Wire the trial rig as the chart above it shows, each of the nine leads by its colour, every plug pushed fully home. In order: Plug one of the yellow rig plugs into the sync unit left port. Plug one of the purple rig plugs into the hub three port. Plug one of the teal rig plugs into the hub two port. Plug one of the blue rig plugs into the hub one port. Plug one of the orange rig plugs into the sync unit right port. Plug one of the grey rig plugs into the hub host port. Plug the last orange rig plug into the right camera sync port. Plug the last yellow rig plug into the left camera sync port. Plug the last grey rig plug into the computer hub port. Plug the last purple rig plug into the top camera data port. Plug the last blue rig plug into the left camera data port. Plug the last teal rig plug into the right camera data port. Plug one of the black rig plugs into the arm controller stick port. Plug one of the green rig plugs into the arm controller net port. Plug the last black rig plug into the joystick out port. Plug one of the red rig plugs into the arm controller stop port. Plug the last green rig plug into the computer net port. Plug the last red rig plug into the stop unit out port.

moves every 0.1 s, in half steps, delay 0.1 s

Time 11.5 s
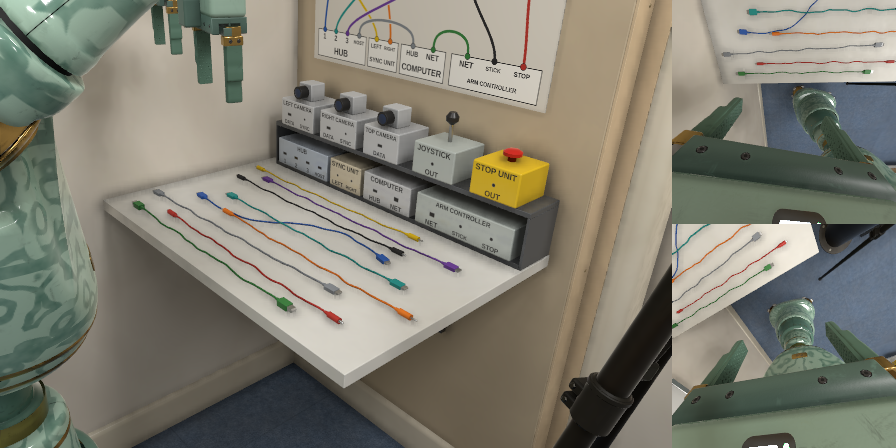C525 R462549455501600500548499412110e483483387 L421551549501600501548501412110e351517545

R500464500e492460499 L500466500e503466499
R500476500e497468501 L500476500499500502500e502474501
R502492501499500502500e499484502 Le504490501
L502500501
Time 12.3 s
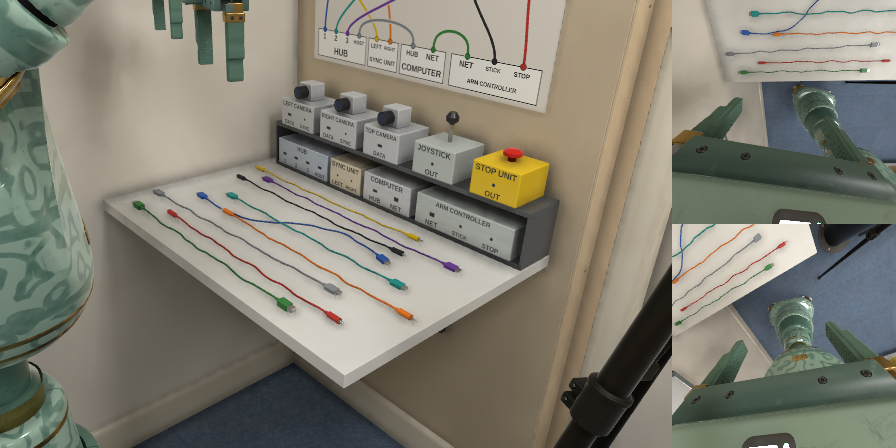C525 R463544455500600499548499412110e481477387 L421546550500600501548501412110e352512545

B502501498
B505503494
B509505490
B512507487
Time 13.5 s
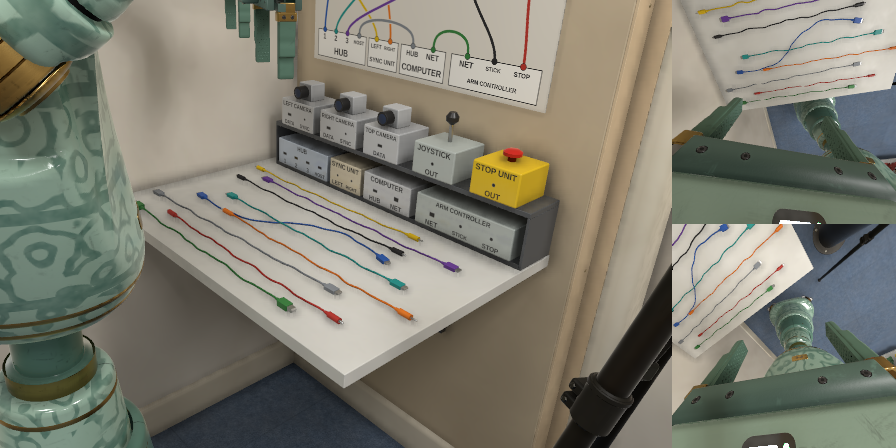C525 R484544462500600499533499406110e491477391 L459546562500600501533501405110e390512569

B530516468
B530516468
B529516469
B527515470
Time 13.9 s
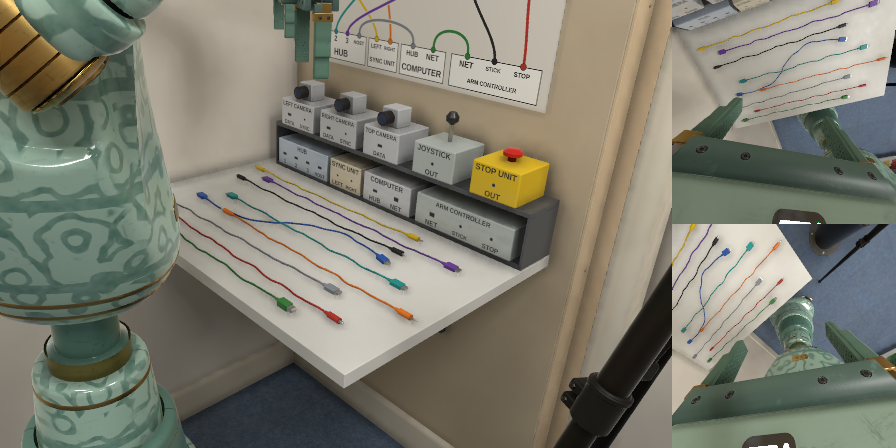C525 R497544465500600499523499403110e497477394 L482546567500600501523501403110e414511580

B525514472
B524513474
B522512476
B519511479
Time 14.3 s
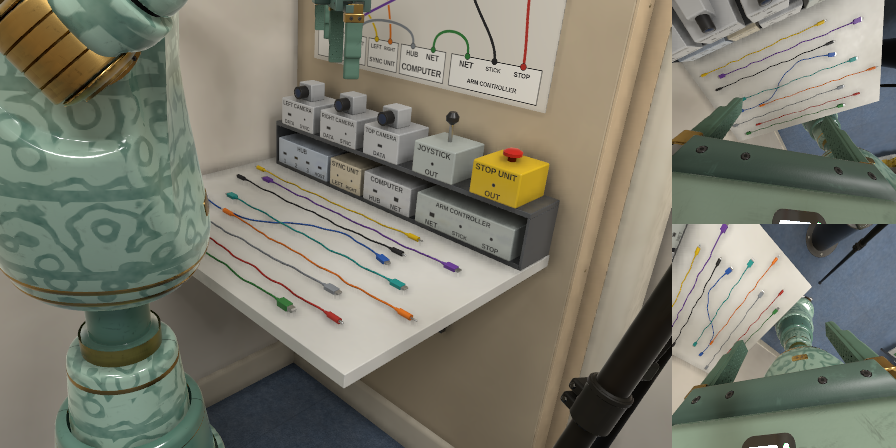C525 R507544466500600499515499401110e502477395 L501546568500600501515501401110e434511587

B516509482
B513507485
B510505489
B506504494
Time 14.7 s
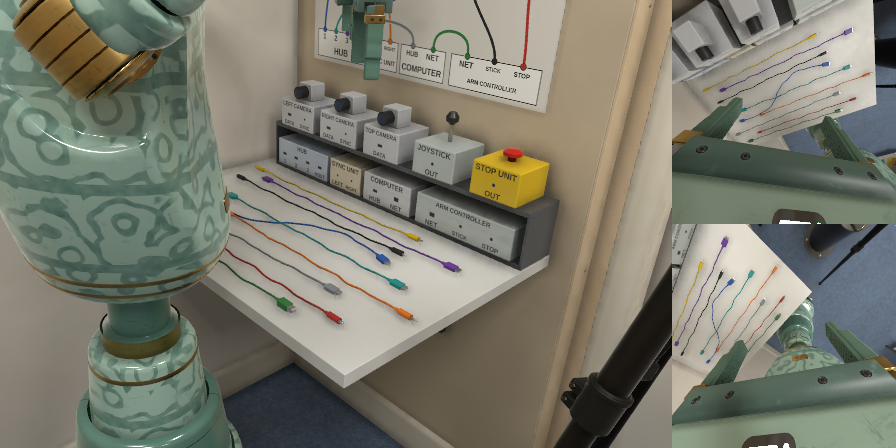C525 R513544466500600499511499401110e504477395 L511546569500600501510501401110e446511591

B503502497
L496498501
hold
hold
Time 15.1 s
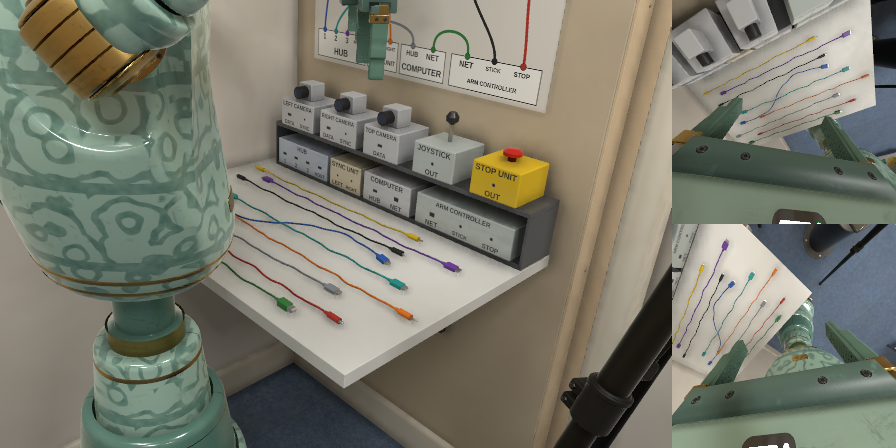C525 R514544466500600499510499401110e505477395 L513546569500600501510501400110e447511591

hold
hold
hold
hold
hold
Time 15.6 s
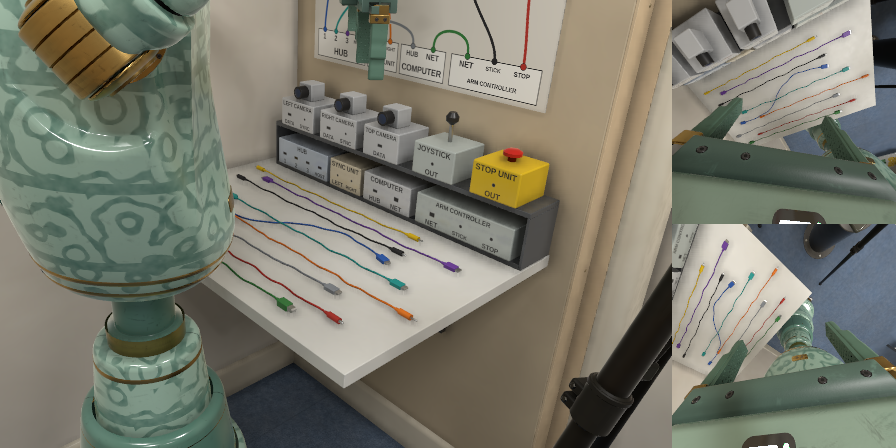C525 R514544466500600499510499401110e505477395 L513546569500600501510501401110e447512591

hold
L505498498503500499500
L512494496506502496500
L517492493508504494500
L522490491510504491500e518502496
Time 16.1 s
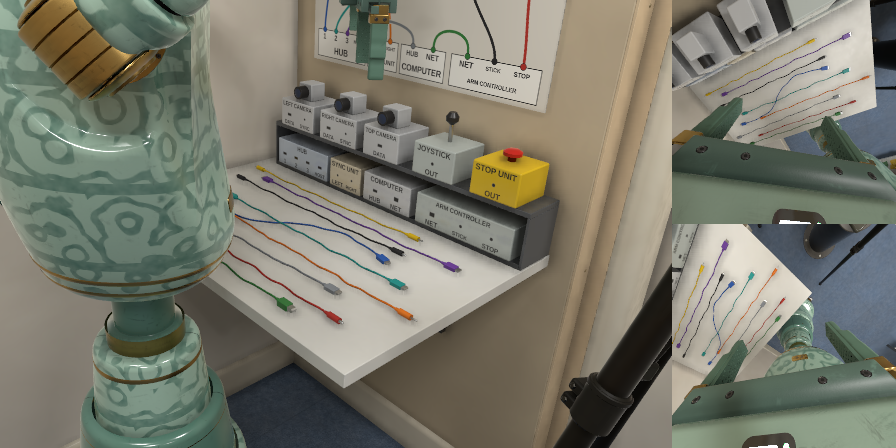C525 R514544466500600499510499401110e505477395 L514545568502600504509503400110e449511591

L529488489513506488500e523506495
L535486485514506486500e528506493
L542484479514506484500e533504490
L546482472513508481500e538508488
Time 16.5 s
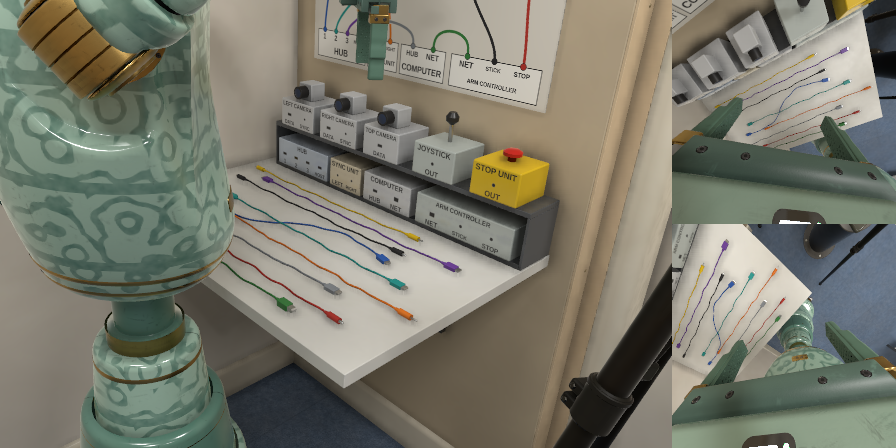C525 R514544466500600499510499401110e505477395 L522543565511599513506512401110e455512589

L551480465512508477500e540518489
L554478462511508474500e543520486
L558476457508508471500e546524484
Re500500500 L557476452504506470500e547536481
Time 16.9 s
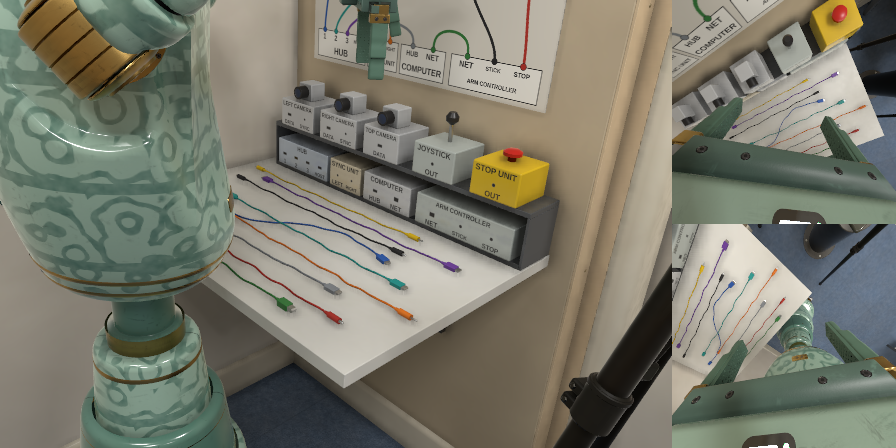C525 R514544466500600499510499401110e505477395 L532539559526594520503520402110e462514587

L556476450499504466500e546544478
L555476447494502464500e545556476
L551480446487500464500e547566468
L550486448481498464500e542578464
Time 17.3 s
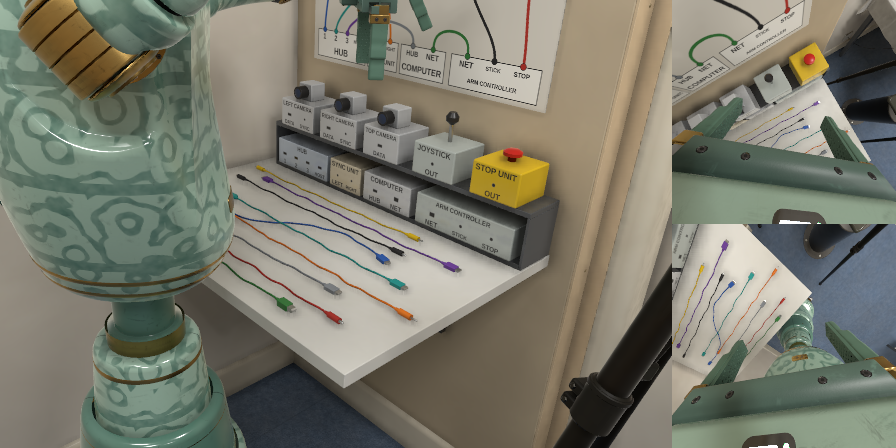C525 R514544466500600499510499401110e505477395 L546533546552583518505517402110e476527580

L545492457474492465500e536590460
L539500474470484466500e527600454
L531508496465478468500e514610450
L522512521462470470500e504614442
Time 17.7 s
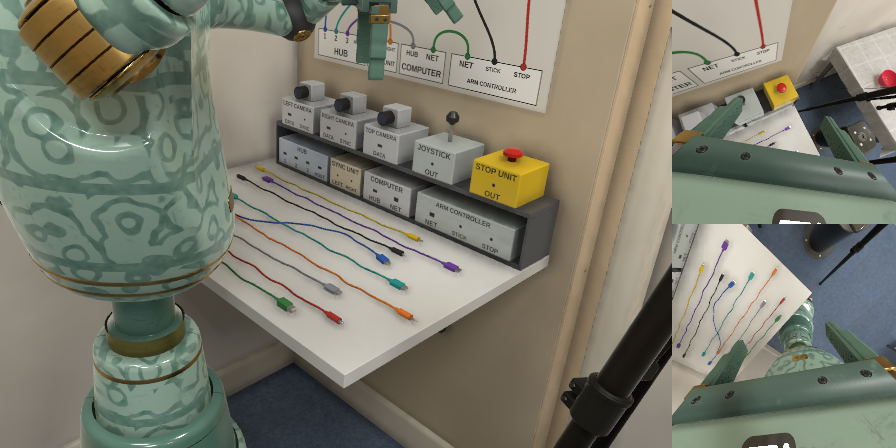C525 R514544465500600499510499401110e505477395 L556532539571570507516494401110e482549570

L513498541470462464500e502608429
L499470551485458459500e510592417
L481444555496458456500e520568407
L460438558501454460500e523550404
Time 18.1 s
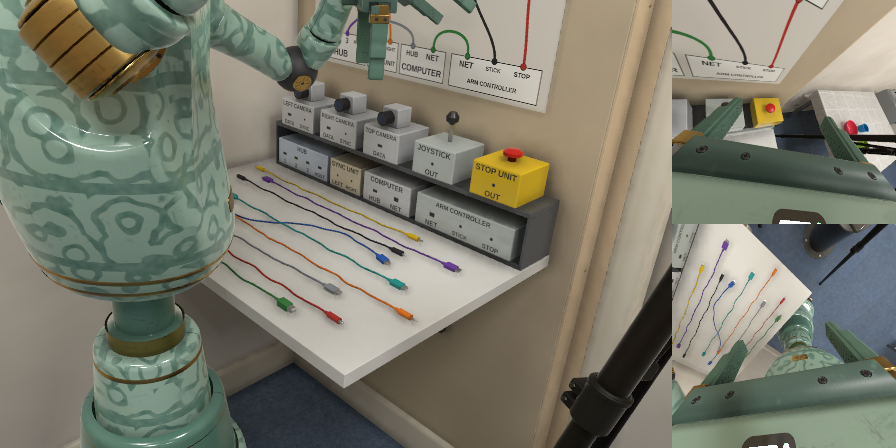C525 R514544466500600499510499401110e505477395 L557529548585550517536468412110e484568553

L440454568500448470500e521538404
L419494584490440481500e513536405
L396568607472430501500e488548413
L383650620457426521500
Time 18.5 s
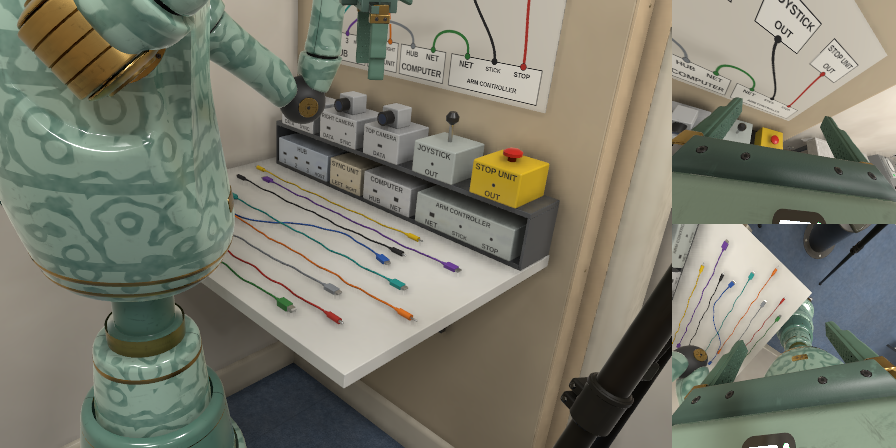C525 R514544465500600499510499401110e505477395 L542525565579537548561455435110e485578532

L375700613450428533500e432568463
L365704594453432536500e422564481
L353686573459436537500e419554488
L347658554465440534500e423542490
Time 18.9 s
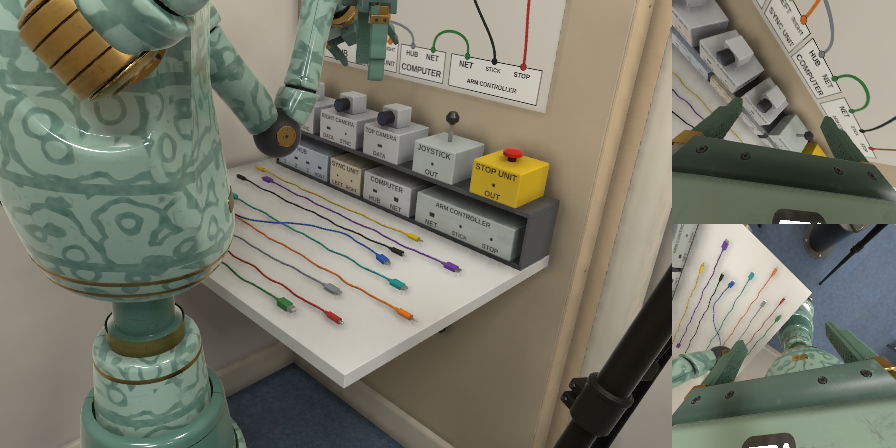C525 R514544466500600499510499401110e505477395 L514567588536571560591460493110e468592527

L347630537472444532500e429534492
L353606524479450531500e435528492
L368584515484456526500e441522492
L383562507488462521500e451516493
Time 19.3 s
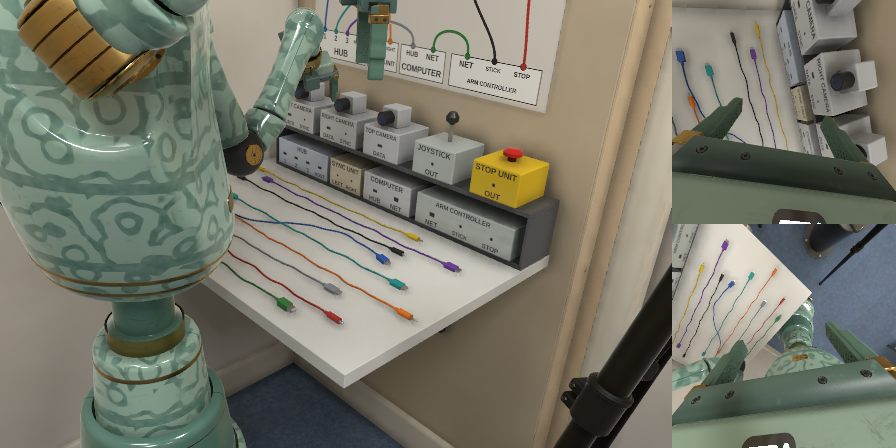C525 R514544466500600499510499401110e505477395 L481595596495586551592484537110e452599525

L401546503491468518500e460510494
L423530500495476515500e470506496
L447518500496484511500e479504499
L470510500497492508500
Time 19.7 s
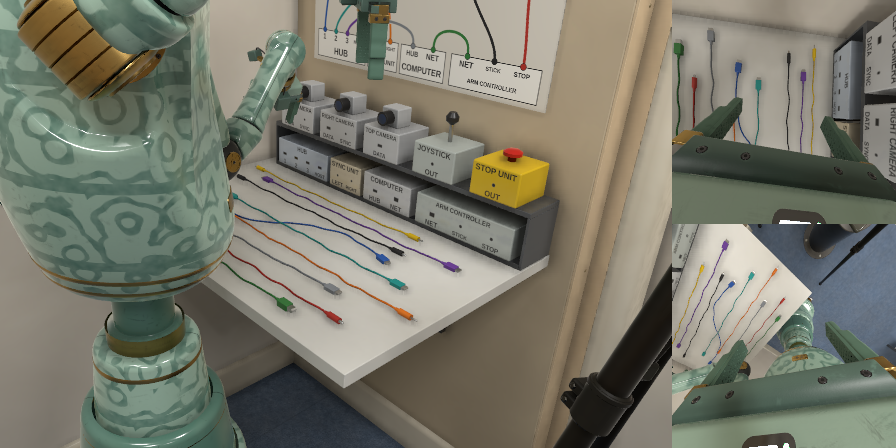C525 R514544466500600499510499401110e505477395 L460605596473587542582498557110e445601524

hold
hold
hold
hold
L498514523503500499495e485502512
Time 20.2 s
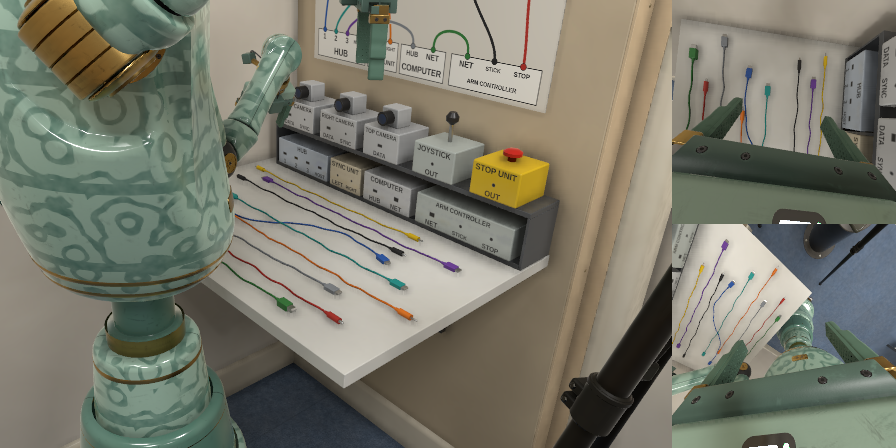C525 R514544466500600499510499401110e505477395 L458606597471587541581500558110e444601524

L495530549505502498465e466502530
L494542572503500497500e457498550
L493548587501496496467e460490566
L493552591498494495500e466484573
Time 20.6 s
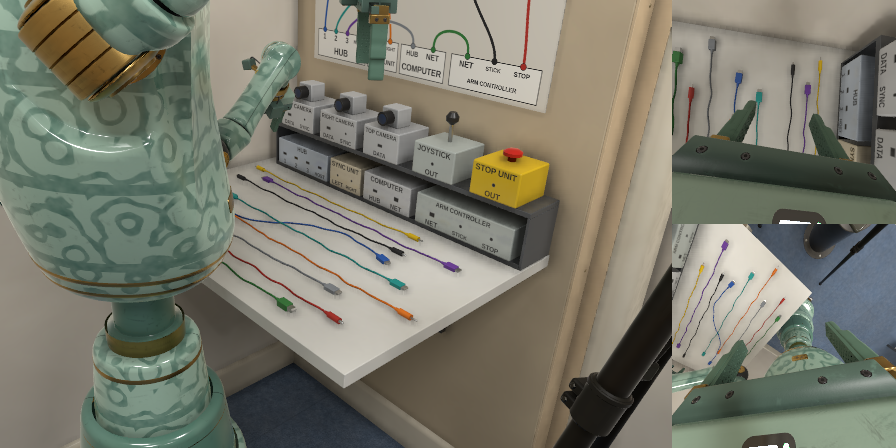C525 R514544466500600499510499401110e505477395 L457613609471586542581498559061e437600534

L493554591498492495486e473478575
L496556590499492496500e476474574
L498556590502492494497e480468574
L500556591504492495500e488462574
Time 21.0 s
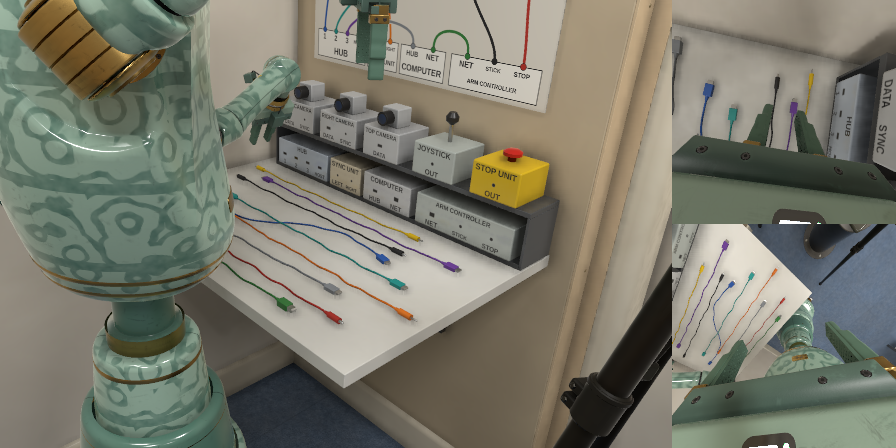C525 R514544466500600500510500401110e505477395 L456625629470587539576498564029e433594551

L500556589503494497500
L498564578504496499500
L497572563504496499500
L495562543
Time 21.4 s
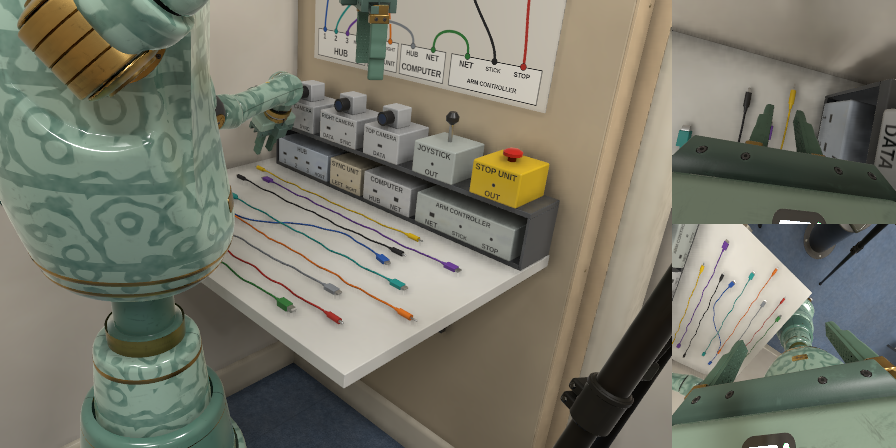C525 R514544466500600499510499401110e505477395 L456640647468587538573496568029e435584566

L496546524
L499524510
hold
hold
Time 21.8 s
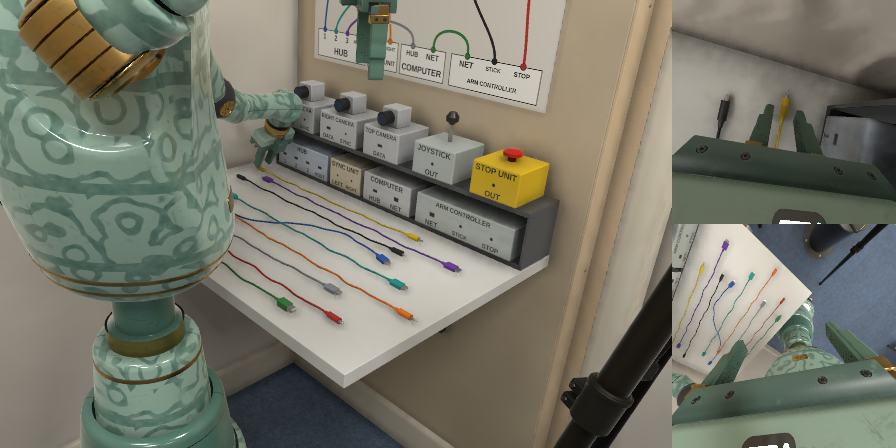C525 R514544466500600499510499401110e505477395 L455648652469587539572495569029e438581569

hold
L498500499
L497504501
L497508503
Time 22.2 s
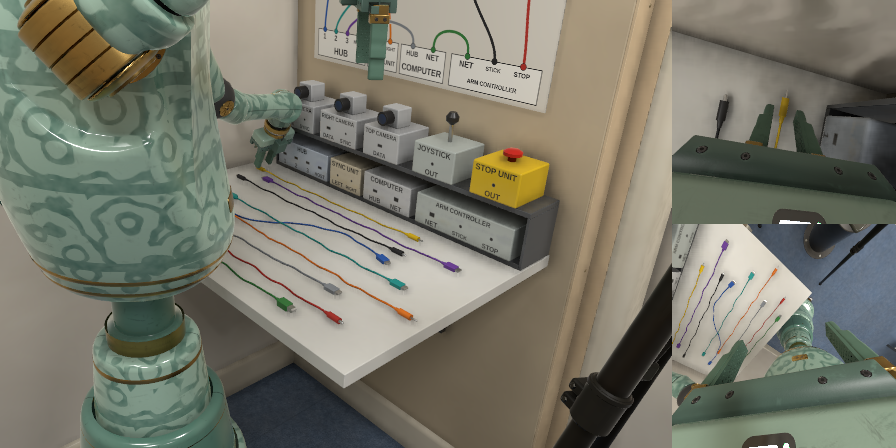C525 R514544466500600499510499401110e505477395 L455648651469587539573495569029e438581569

L496508505
L496508505
L497510503
L497510501
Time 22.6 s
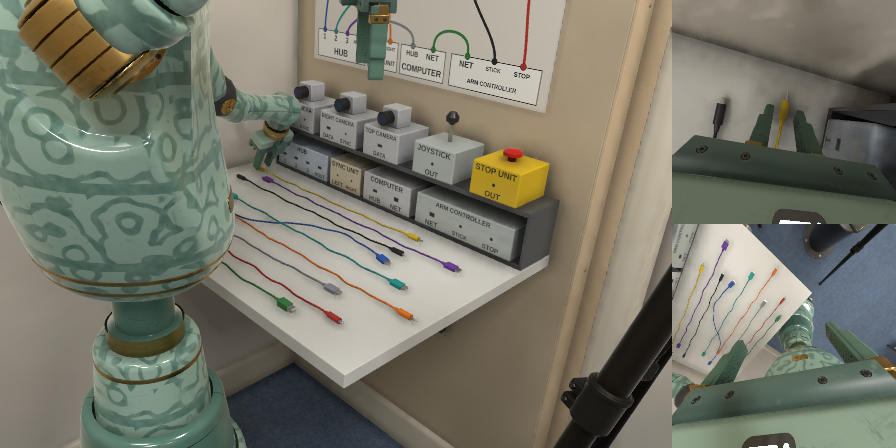C525 R514544466500600499510499401110e505477395 L454650653469587539573495569029e439580570

L500510500
L498510499
L497508501
L500500500
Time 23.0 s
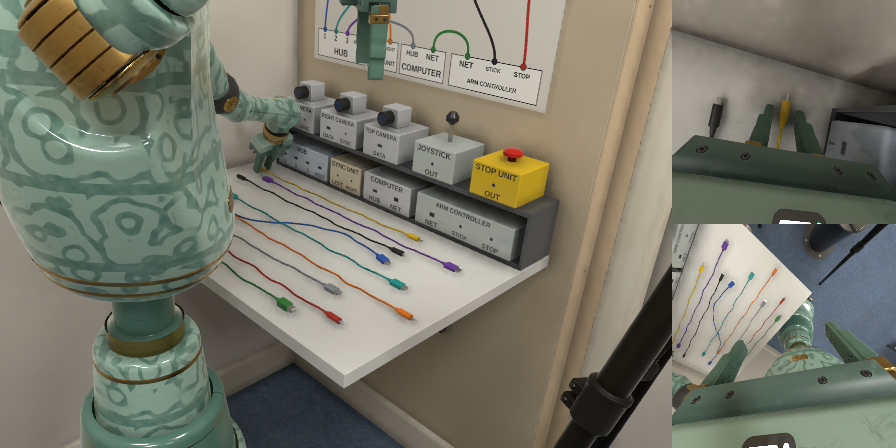C525 R514544465500600499510499401110e505477395 L454652653469587539573495569029e440579571

hold
hold
hold
hold
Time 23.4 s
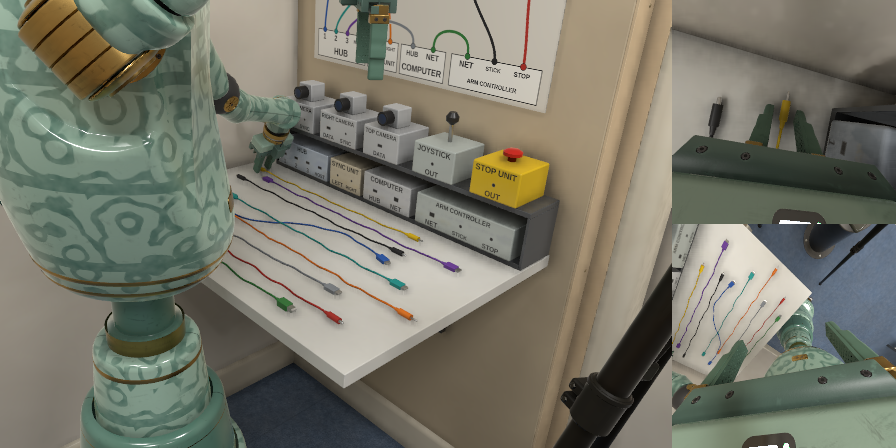C525 R514544466500600499510499401110e505477395 L454652653469587539573495569029e440579571

hold
L498498499500500500471
hold
L499500502
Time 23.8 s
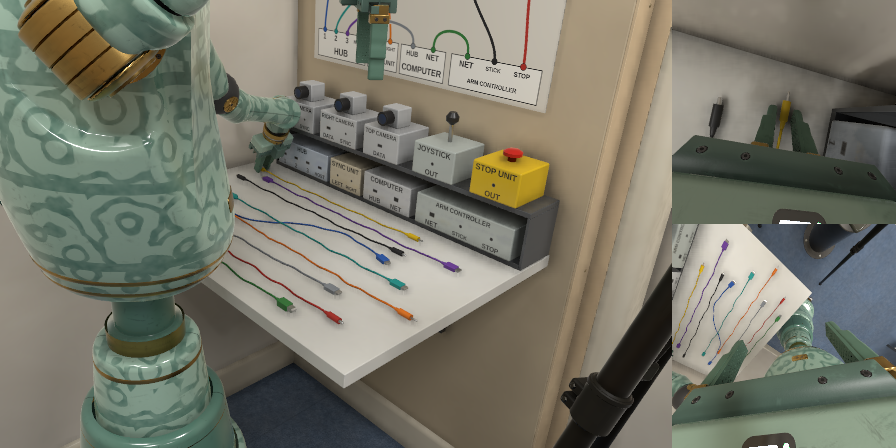C525 R514544466500600499510499401110e505477395 L454652653469587539573495569011e440579571

hold
hold
hold
hold
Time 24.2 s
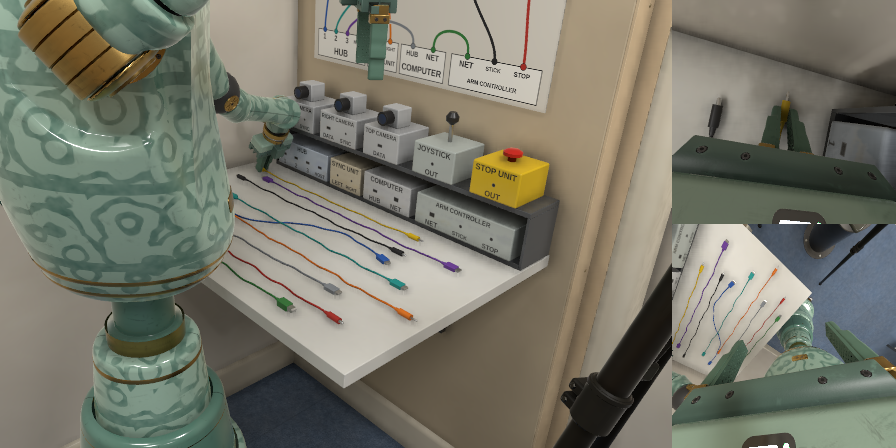C525 R514544466500600499510499401110e505477395 L454652653469587539573495569011e440579571

hold
R500500487 L500472494500508500500
R500500475 L502444488498516499500
R501498462 L508434477496526499500
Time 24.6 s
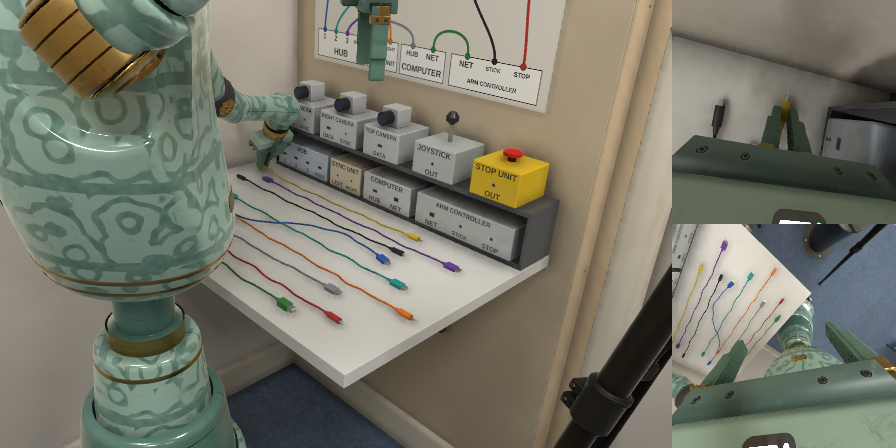C525 R514544463500600499510499401110e505477393 L454646652472587541577495564011e434582568

R503498456 L518438468494534498500
R503500455 L524452462494538500500
R505500451 L527464459494538500500
R507498445 L532474458496538501500
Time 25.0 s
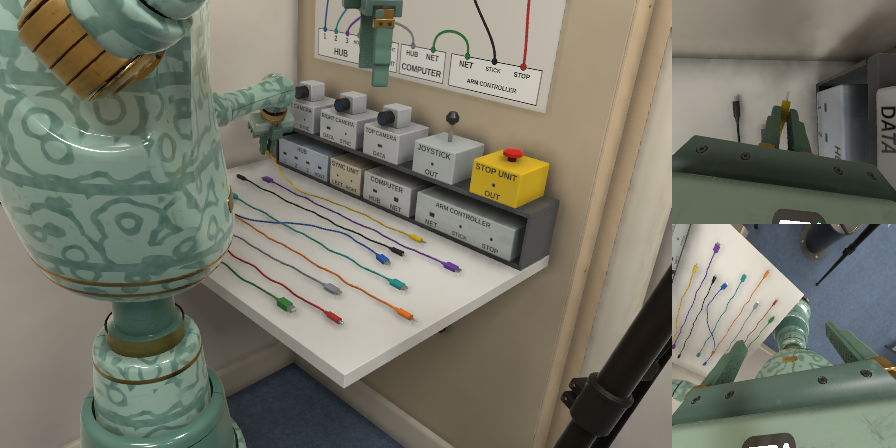C525 R515544453500600500510500401110e504477383 L459635644484589543591496541011e426588561

R506498441 L532482456496538501500
R505500438 L534486457496538499500e471506486
R506500436 L534488459496538499500e470502489
R504500434 L534490459496538501500
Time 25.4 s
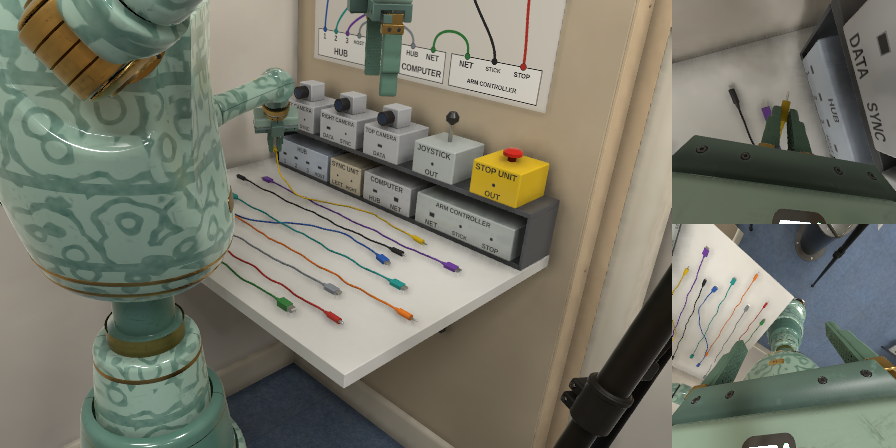C525 R516544439500600500510500401110e501479370 L467632635497590544599497513011e420589557

R505500432 L534492459496540501500
R508498431 L533494461498540499500
R506498430 L533498461501538498500
R505500432498500499500 L534502459501538498500
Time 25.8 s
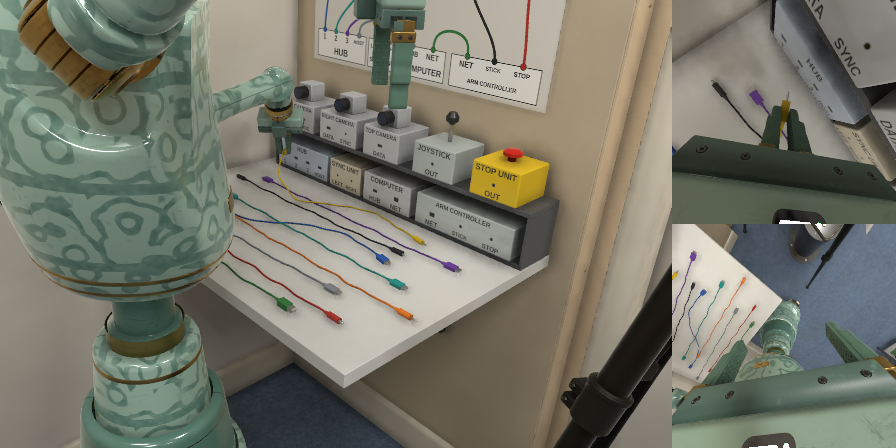C525 R518544424500600500510500401110e496483356 L474631626510590542599497484011e415590555

R507500432 L536502460502538501500
R506498434 L538506458504538499500
R506498434 L539510455504538499500
R506500436 L539514455504538499500
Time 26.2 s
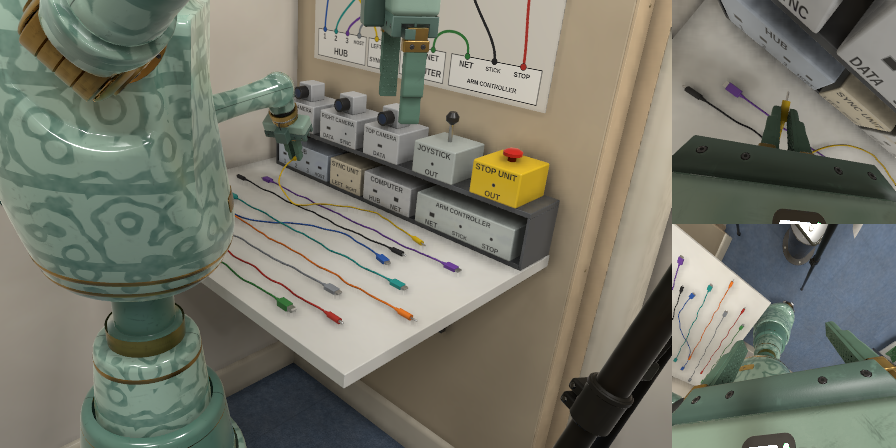C525 R519544409500600500510500401110e489488344 L483632617521589540590498456011e411589554

R504500440 L543520458505538498500
R505498444 L550528467505536498500
R505498449 L552532478505534498500
R506500453 L547532493505528498500
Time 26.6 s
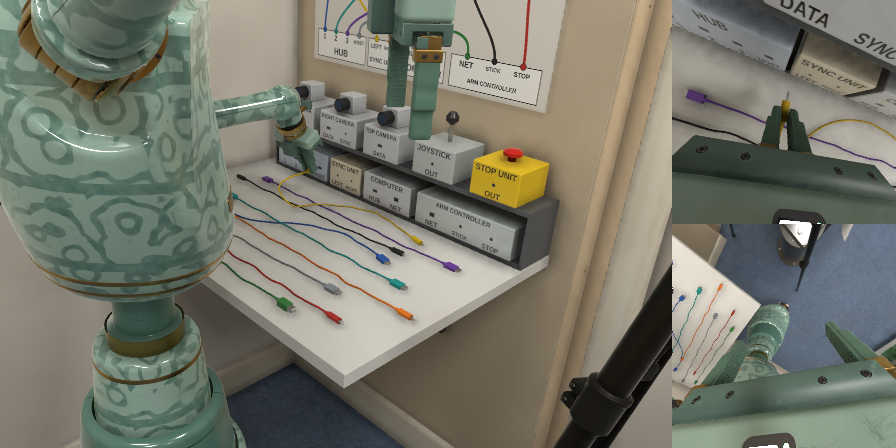C525 R520544397500600500511500401110e482493335 L493638609533587536574500433011e411589555

R504500459 L537528504503518497500
R502498465 L525516509501508498500
R502498471 L514506509
R502500484
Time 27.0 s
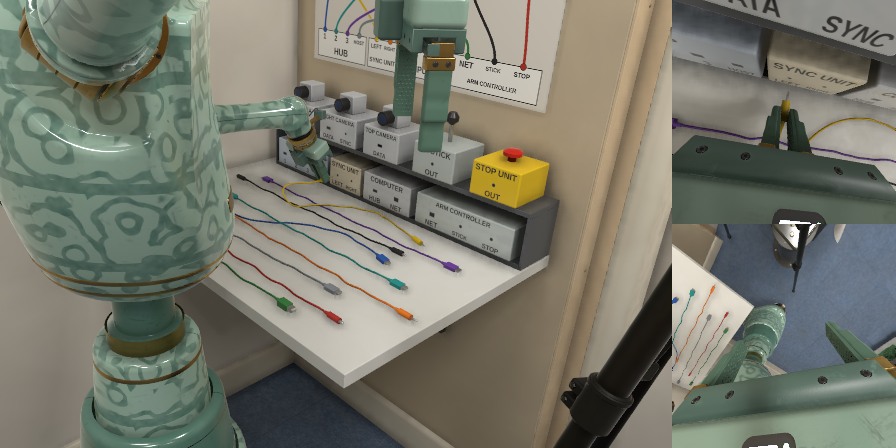C525 R521544389500600500511500401110e478497331 L499642610537587534568500427011e415589557

L501498503
hold
hold
L506500508
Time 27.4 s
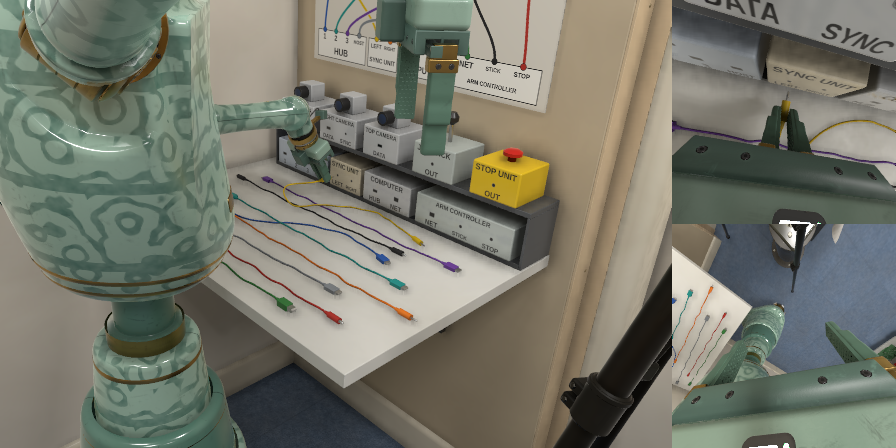C525 R521544388500600499511500401110e478497331 L499642611537587534568500427011e416589557

L509500516
L509500516
L511500512
L509500510
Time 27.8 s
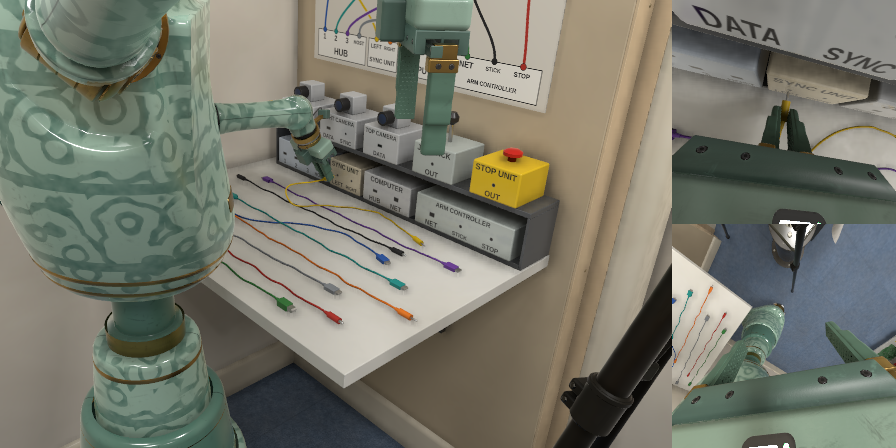C525 R521544388500600499510499401110e478497331 L502643614537587534568500427011e419588559

L509498510
L512498513
L516498516
L515498518
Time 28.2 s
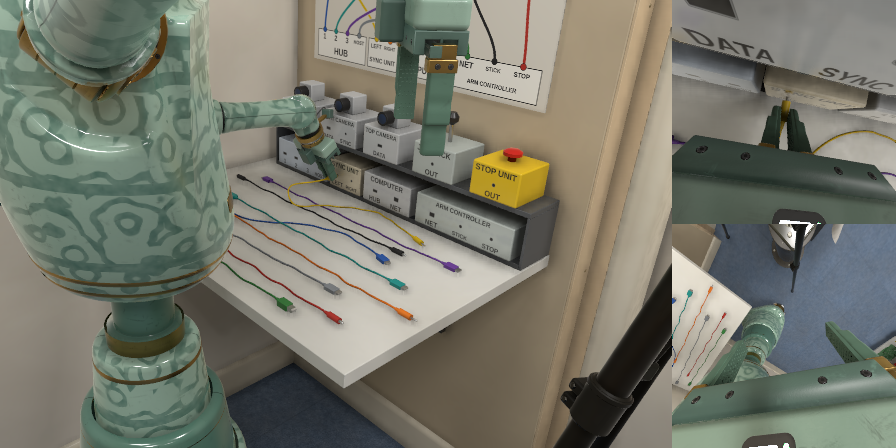C525 R521544388500600500511500401110e478497331 L503643615536587533568500427011e421588560

L518498521
hold
hold
hold
L504498508
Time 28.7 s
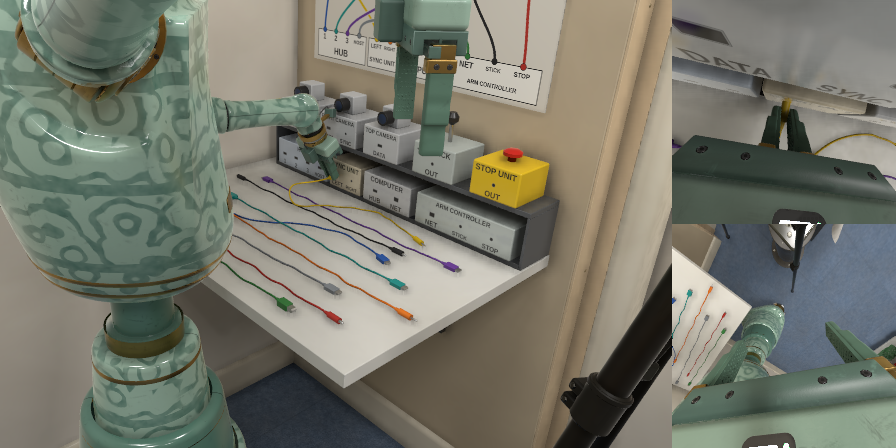C525 R521544388500600500511500401110e478497331 L504643616535588532568500426011e423587561

L499498502503500497516
L497498501503500497500
hold
hold
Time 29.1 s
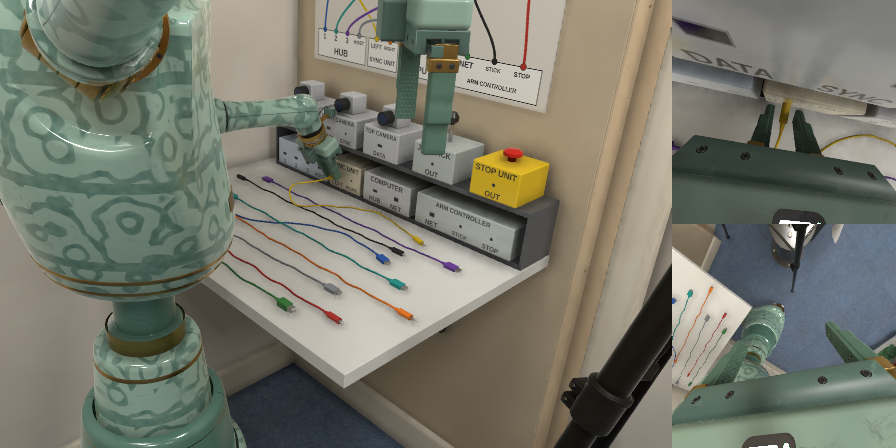C525 R521544388500600499510499401110e478497331 L504643616537587534568500426027e422587561

hold
hold
hold
L490476492500492500500
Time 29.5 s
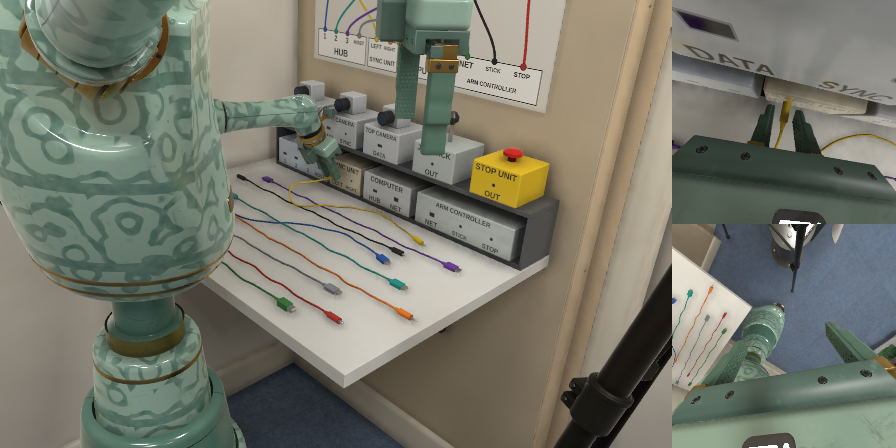C525 R521544388500600499510499401110e478497331 L504643616537587534568500426027e422587561

L479454486500482500500
L472450490500472500500
L467460497500466500503
L465472503500464500500
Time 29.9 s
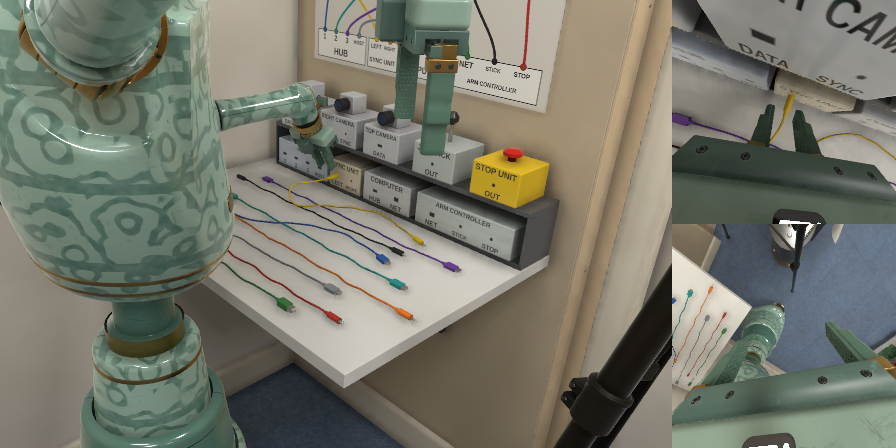C525 R521544388500600499510499401110e478497331 L499633614530586541580500441028e418589557

L466486507500462500500
L466494511500462500500
L465500515500462500500
L462504516502462501500
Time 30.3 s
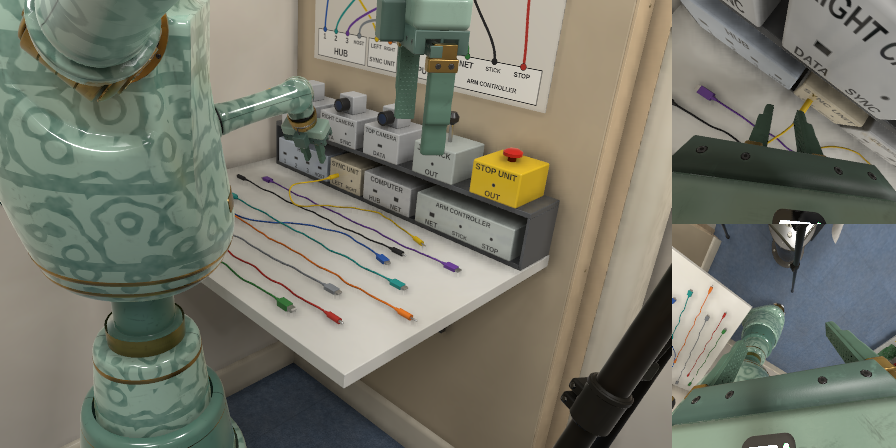C525 R521544388500600499510499401110e478497331 L491631617518586547594499466030e420593552

L464504517502462501500
L464504517500462500503e517508489
L462506516499462502500
L464506519499462502500
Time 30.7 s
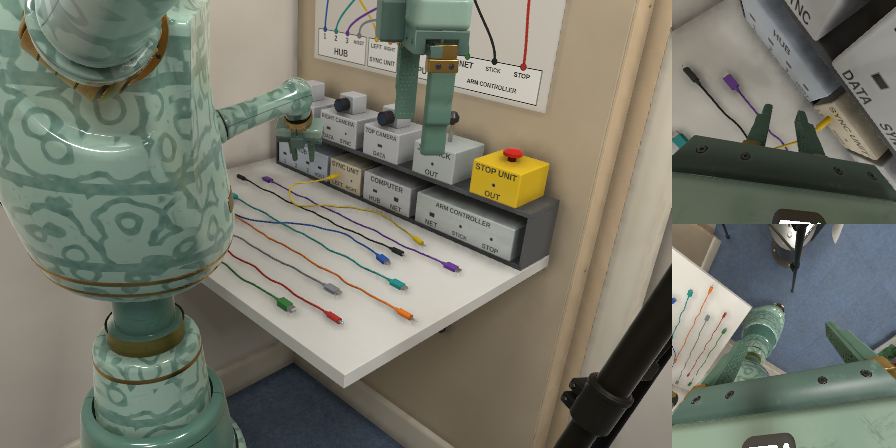C525 R521544388500600499510499401110e478497331 L483632620503586551600499494033e424595548

L464508519500464500500
L462508518500464500500
L464506519500462500500
L464506517500462500500
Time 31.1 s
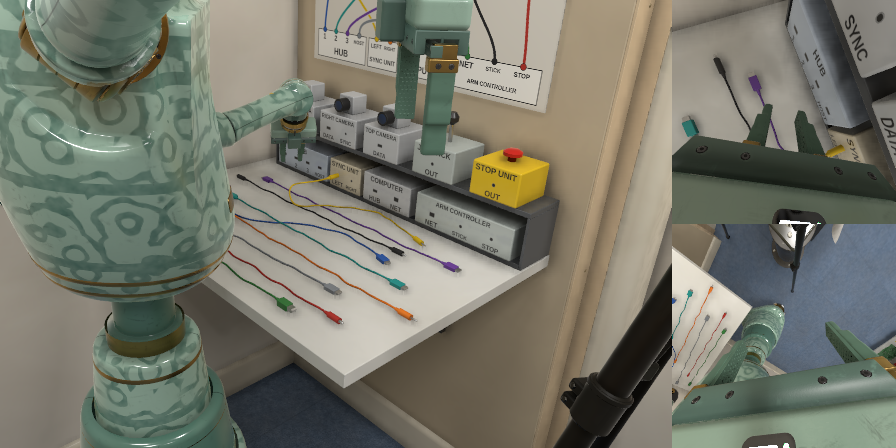C525 R521544388500600499510499401110e478497331 L475634625489586549597499523033e430596547

L465508515500464500500
L465514515500464500500
L467522516500462500500e521494512
L469534516499464502500
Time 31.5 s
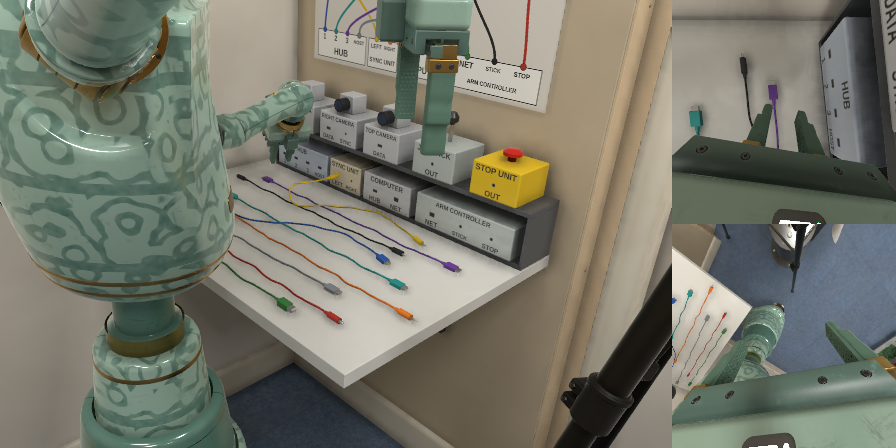C525 R521544388500600499510500401110e478497331 L467638628476587544587499549033e435595548

L471544517499468502500
L476546515500474500500
L484540509501482498500
L492524504
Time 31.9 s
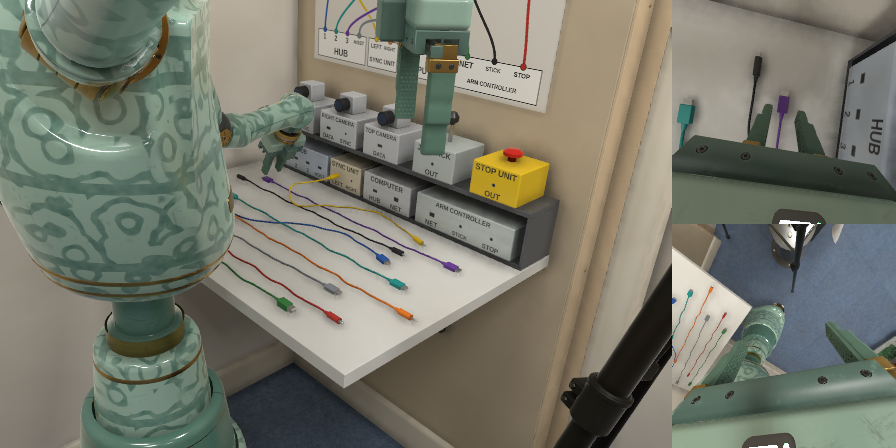C525 R521544388500600499510500401110e478497331 L462646631468587538576500565033e438594551

hold
hold
L500500500
hold
L499500502
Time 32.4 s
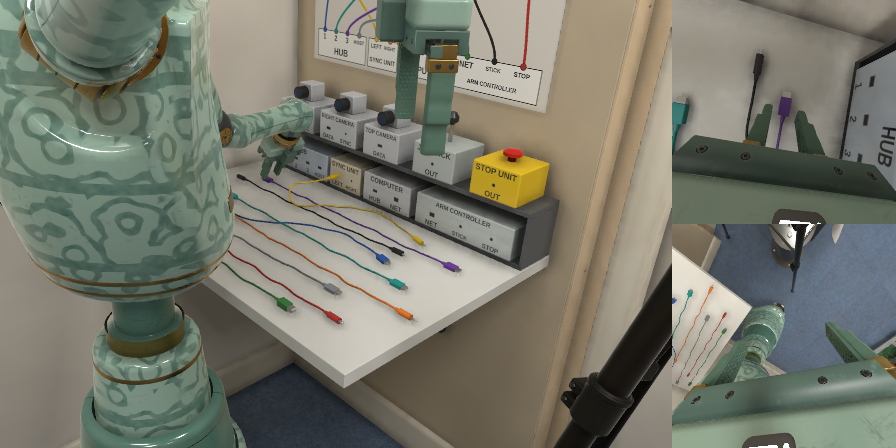C525 R521544388500600499510500401110e478497331 L462648631468587538575499566033e438593551

L499508504500498500500
L495516507500496500500
L496518505
L499514502
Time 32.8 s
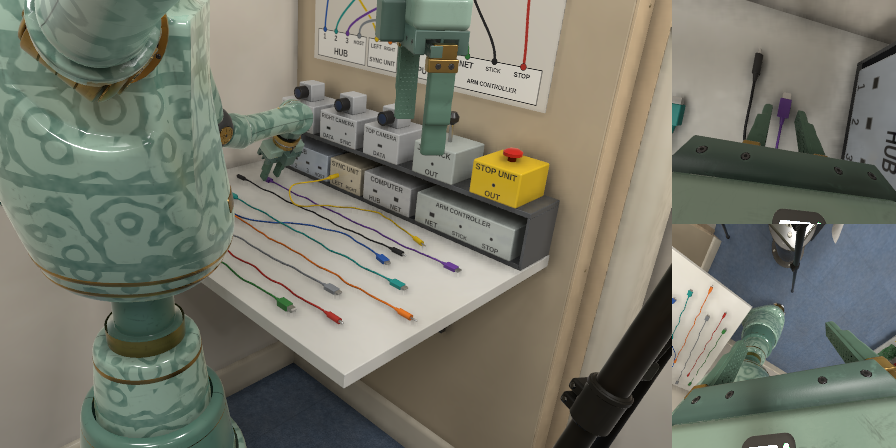C525 R521544388500600499510499401110e478497331 L461651632467587537574500568033e439592553

L499508502500500500500
L499504502
hold
hold
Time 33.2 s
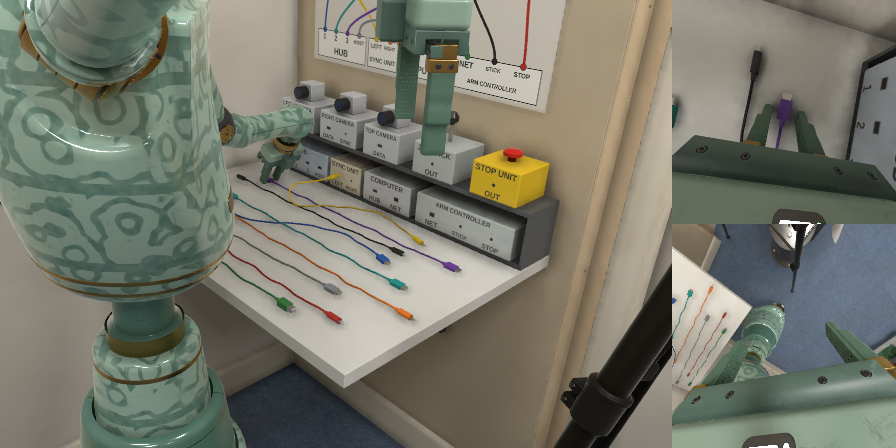C525 R521544388500600500510500401110e478497331 L461652633466587537574500568033e439592554

L500504500500500500467
hold
hold
hold
hold
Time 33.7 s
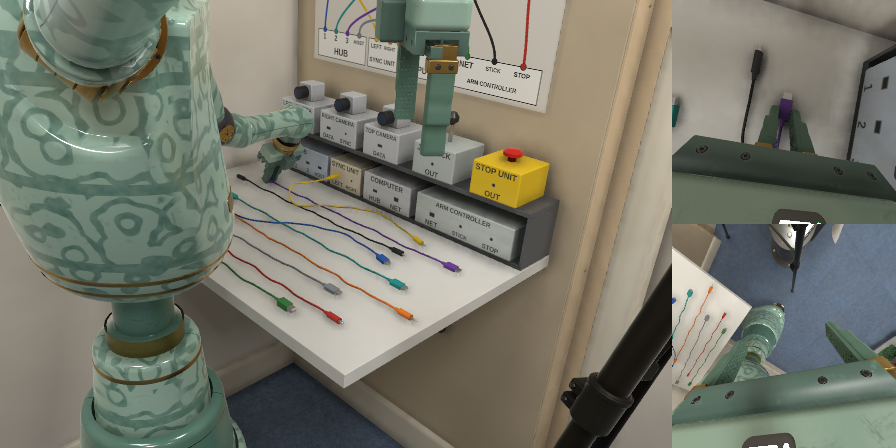C525 R521544388500600500510500401110e478497331 L461652632466587537574500568016e439592553

hold
L499476502501508498500
L501448503501516498500
L503440499500526500500e469508491
L505446498499534502500
